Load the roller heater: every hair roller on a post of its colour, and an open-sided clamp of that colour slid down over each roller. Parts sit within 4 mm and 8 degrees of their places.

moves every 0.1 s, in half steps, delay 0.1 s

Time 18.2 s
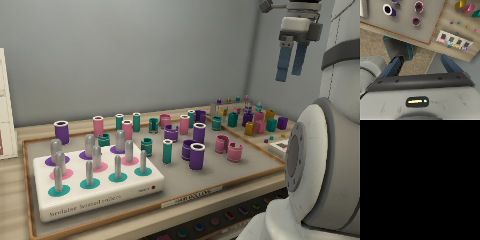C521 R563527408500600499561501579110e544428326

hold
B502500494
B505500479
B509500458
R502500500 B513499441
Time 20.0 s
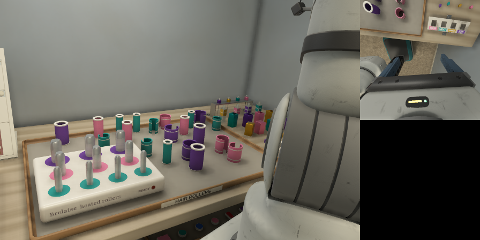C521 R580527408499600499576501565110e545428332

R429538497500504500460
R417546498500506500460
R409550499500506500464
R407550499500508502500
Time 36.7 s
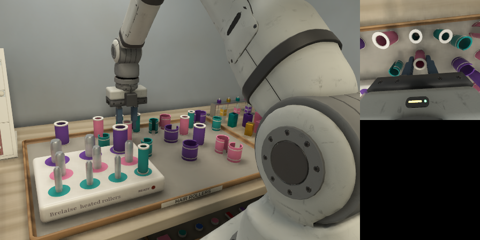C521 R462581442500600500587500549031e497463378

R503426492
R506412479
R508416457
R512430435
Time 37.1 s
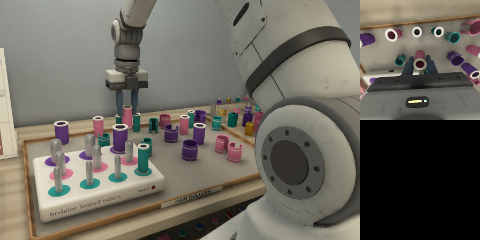C521 R462566440500600501587500549031e500455371

R514446420
R517456412
R519464410
R517468408
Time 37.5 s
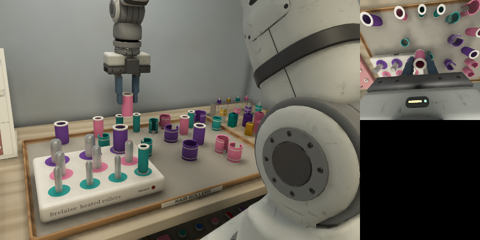C521 R465553423500600501587500549031e506442357

R517470406
R519476406
R518496414
R515518426
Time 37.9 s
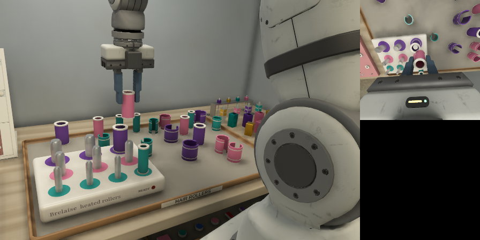C521 R469547403500600501587499549031e512433341

R507534453
R504538478
R501526494
hold
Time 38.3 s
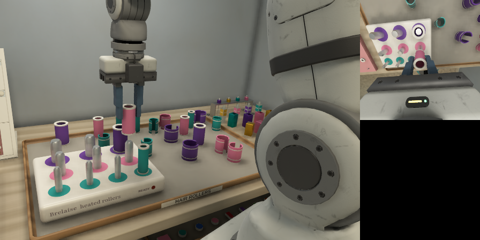C521 R471553392500600501587499549031e513431337

hold
hold
R500510502
R500520504
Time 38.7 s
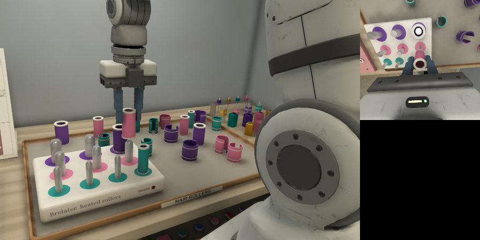C521 R471554392500600500587500549031e513432337

R500526504
R500530502
R500544500
R500556500
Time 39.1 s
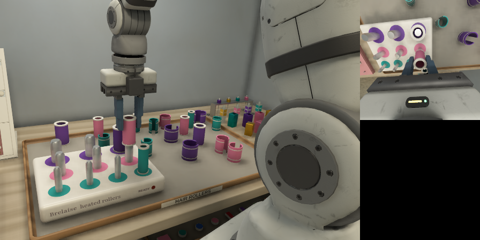C521 R471558393500600500587500549031e511433341

R500550500
R500536500
R500518500
hold
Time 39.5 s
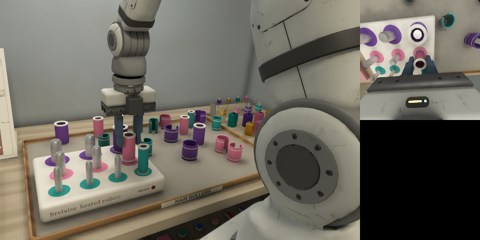C521 R471569393500600500587500549031e506437347

R500500500500500502500
hold
hold
R500500500500500500511
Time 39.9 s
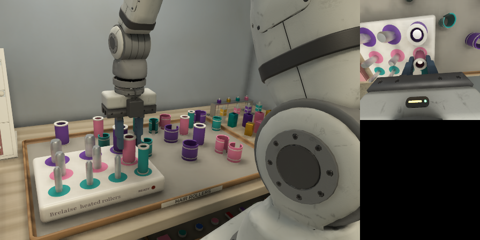C521 R472570393500600501587500549031e506437347

hold
hold
R500494500
R496472504
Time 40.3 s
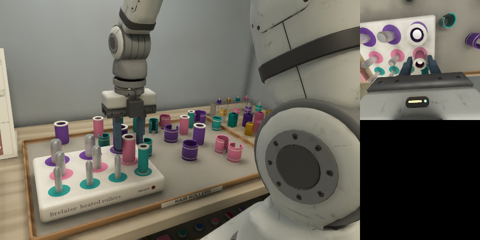C521 R472570393500600501587500549042e506437347

R489452515500500500506
R476450541
R459460568
R448484586
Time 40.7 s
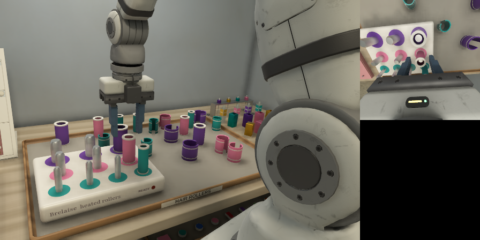C521 R469562397500600501587500549048e508436345

R445502590500498500500
R443512592
R443516592
R445516592
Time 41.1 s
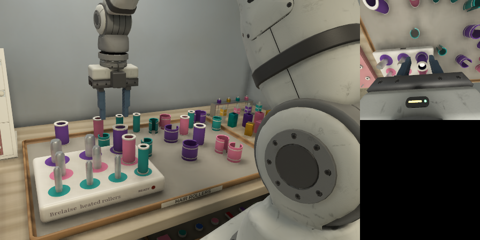C521 R457561416500600500587500550048e500444357

R445516590
R445520590
R446526586
R460530564
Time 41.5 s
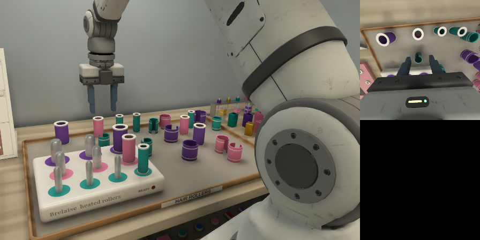C521 R445565436500600500587500549048e491459370

R476530539
R488518517
hold
hold
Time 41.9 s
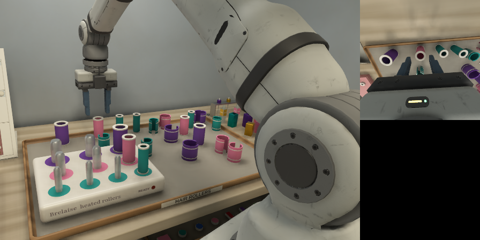C521 R439571446500600500587500549048e487470377

hold
hold
R502520500
R504540502498500500500
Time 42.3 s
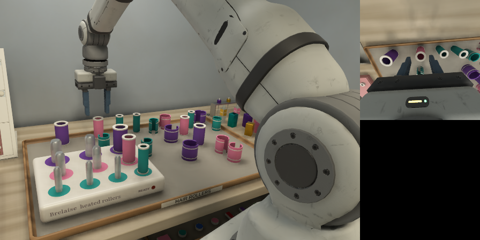C521 R438571446500600500587500549048e487470377

R502546502
R500540500500500500477
R500524498
R500510500
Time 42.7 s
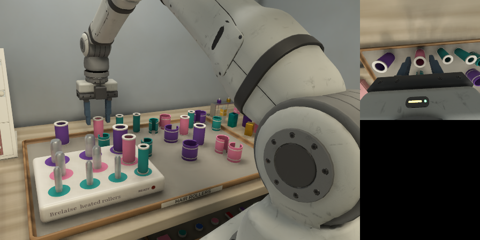C521 R439579446500600499587501550048e485474380

hold
hold
R500496500
R500492500
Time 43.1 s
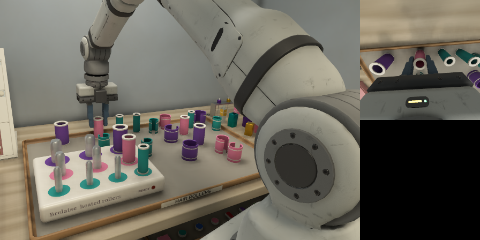C521 R439581446500600500587500550031e485475380

R502472498500500500493
R503448492500500500504
R509428471
R515424446
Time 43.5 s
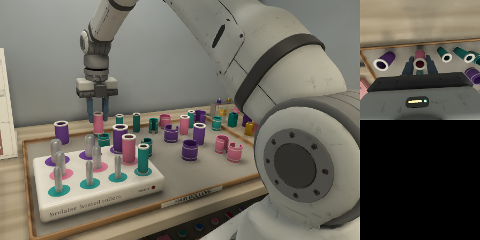C521 R439577446500600500587500550031e486471378

R519434426
R523450413
R525464407
R526470403
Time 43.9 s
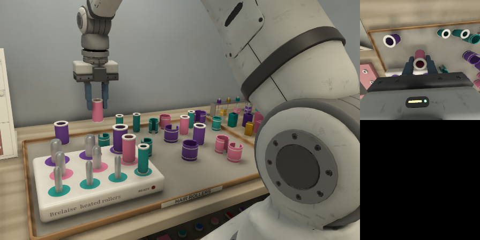C521 R443561431499600500587500550031e492455366

R526470401
R526470403
R526472403
R524474403
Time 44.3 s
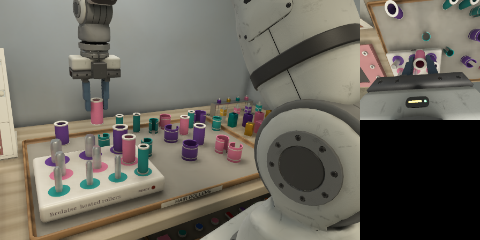C521 R449555410499600500587500550031e498442351

R524480403
R525488407
R519506432
R510522461
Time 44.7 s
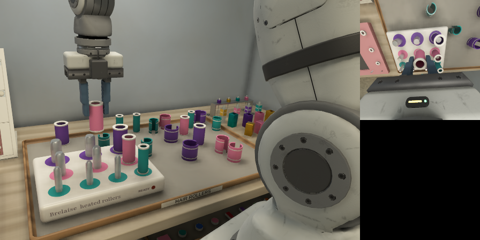C521 R454550389500600500587500550031e506433337

R502520484
hold
hold
hold
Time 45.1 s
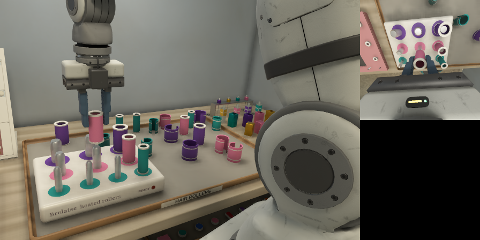C521 R456553383500600500587500550031e507433335

hold
hold
R500510500
R498520500
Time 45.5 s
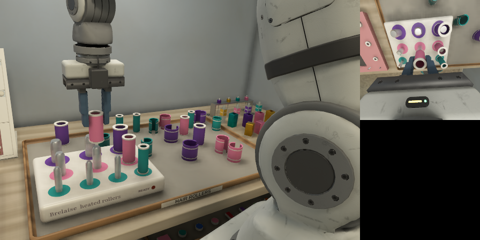C521 R456553383500600500587500549031e507433335

R498526500
R500530500
R500546500
R500558500
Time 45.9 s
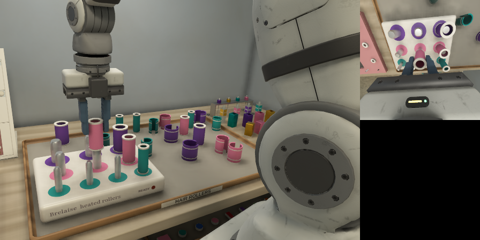C521 R455559383500600500587500550031e504434338

R500552500
R500536500
R502518500
hold
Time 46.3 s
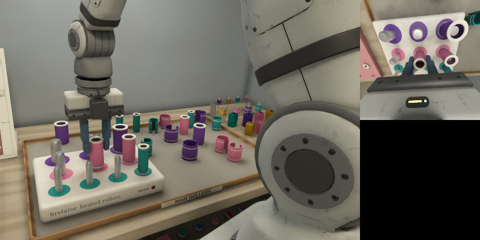C521 R455570383500600500587500549031e498438343

hold
R500500500500500500511
hold
hold
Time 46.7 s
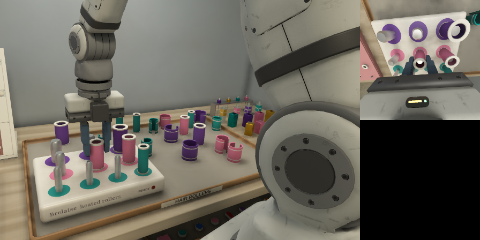C521 R455570383500600500587500549032e498439343

R498496502500500500511
R491480511
R480464524500500500503
R463466548
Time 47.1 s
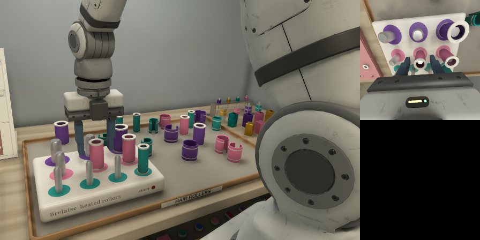C521 R455570384500600500587500549052e498438343

R444478568
R436492579
R436498579
R436500579
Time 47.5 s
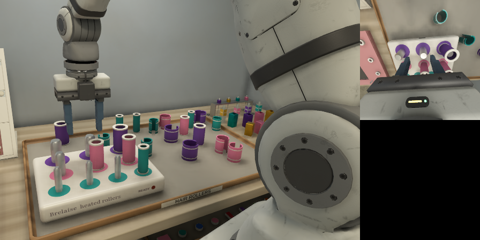C521 R444563398500600499587500549054e494443349

R436502579
R436504581
R436504581
R437510577
